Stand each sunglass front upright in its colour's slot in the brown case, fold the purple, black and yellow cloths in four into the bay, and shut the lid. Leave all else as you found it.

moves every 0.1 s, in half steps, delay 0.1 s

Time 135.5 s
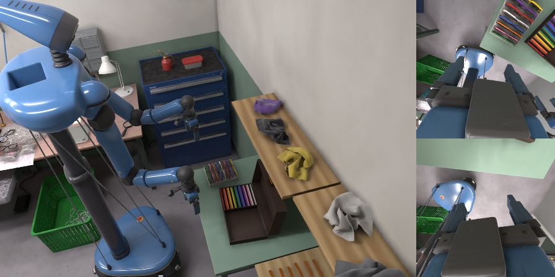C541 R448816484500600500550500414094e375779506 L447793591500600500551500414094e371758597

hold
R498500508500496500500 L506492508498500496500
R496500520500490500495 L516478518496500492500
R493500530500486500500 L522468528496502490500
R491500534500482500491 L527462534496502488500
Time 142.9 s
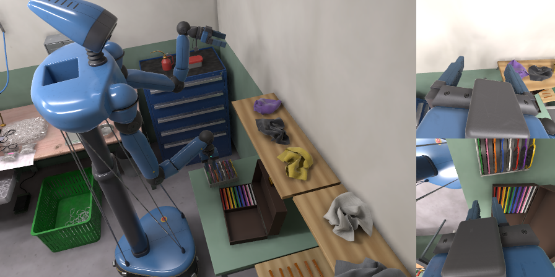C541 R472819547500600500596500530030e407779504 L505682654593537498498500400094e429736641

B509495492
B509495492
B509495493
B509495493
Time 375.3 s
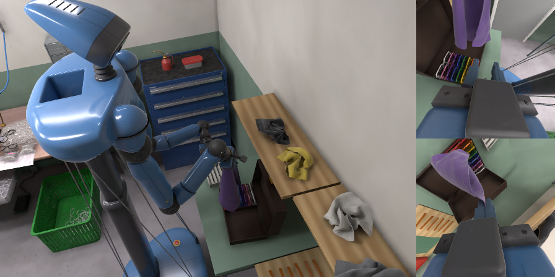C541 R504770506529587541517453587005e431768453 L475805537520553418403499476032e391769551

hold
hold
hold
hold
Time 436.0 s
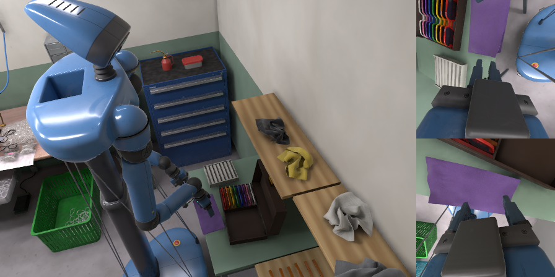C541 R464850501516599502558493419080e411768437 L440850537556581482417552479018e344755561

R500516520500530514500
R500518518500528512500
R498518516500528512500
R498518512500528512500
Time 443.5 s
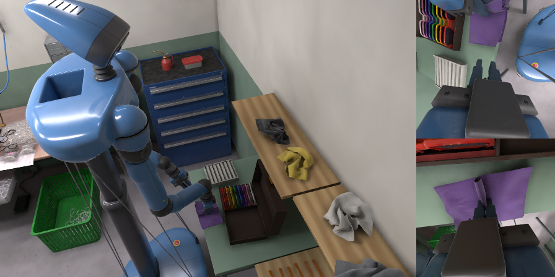C541 R464866508500600500525500403008e422769452 L440850537556581482417552479018e344755561

hold
hold
hold
hold
R498508496
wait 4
R498506496
hold
hold
R498508496
hold
hold
R498506496
hold
hold
hold
R498508496
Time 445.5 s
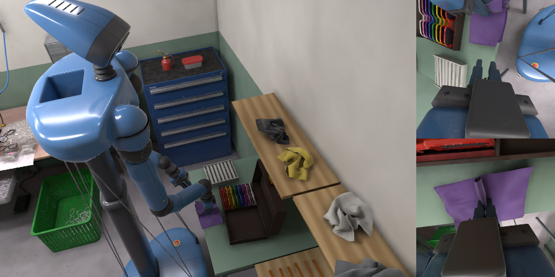C541 R464866508500600500525500403008e422769452 L440850537556581482417552479018e344755561

hold
hold
R498506496
hold
hold
R498508496
hold
hold
hold
R498506496
hold
hold
R498508496
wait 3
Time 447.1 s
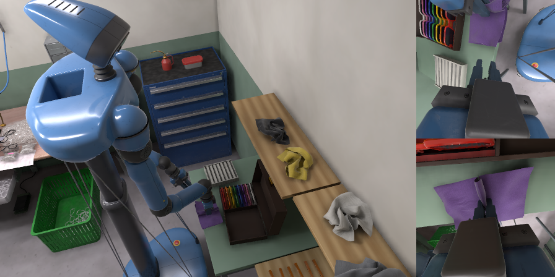C541 R464866508500600500525500403008e422769452 L440850537556581482417552479018e344755561

R498506496
hold
hold
R498508496
hold
hold
R498506496
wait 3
R498504496
R498502496
R498500498498500500495
R500498498
hold
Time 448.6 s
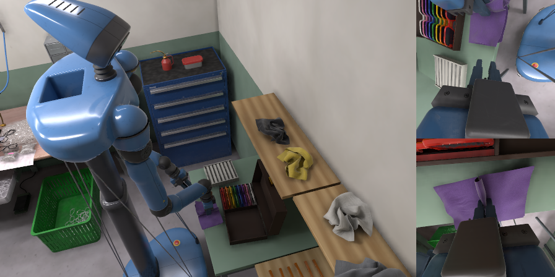C541 R464866508500600500525500403007e421769451 L441850537556581482417552479018e344755561

hold
hold
hold
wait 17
R500492500
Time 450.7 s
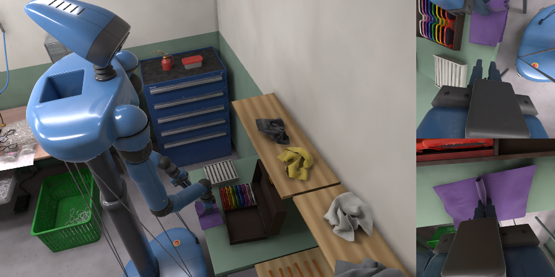C541 R464866507500600500525500403006e421769451 L441850537556581482417552479018e344755561

R500482500
R498478500
R498474500
R500474500
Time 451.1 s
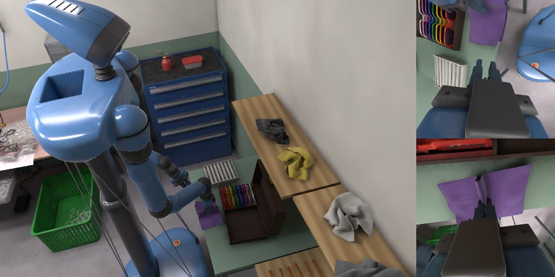C541 R463861507500600500525500403006e420769449 L440850537556581482417552479018e344755561

R500474500
R500478500
R500482500
R500490500
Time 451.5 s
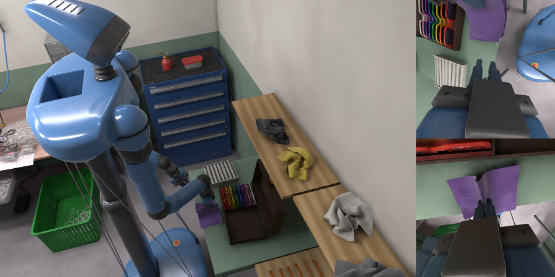C541 R463856507500600500525500403006e419769448 L440850537556581482417552479018e344755561

hold
hold
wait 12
R500490500
R502482500
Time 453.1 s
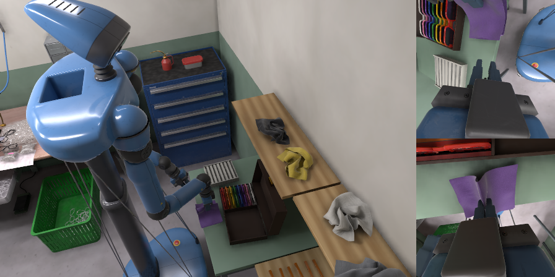C541 R463856507500600500525500403006e419769448 L440850537556581482417552479018e344755561

R500476500
R500472500
R500470498
R502468498
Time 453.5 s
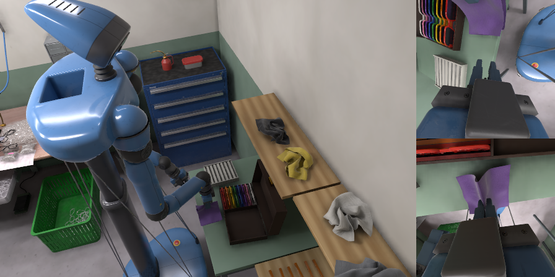C541 R464850507500600500525500403006e417769446 L441850537556581482417552479018e344755561

R502466500
R502466500
R500466500
R500468500
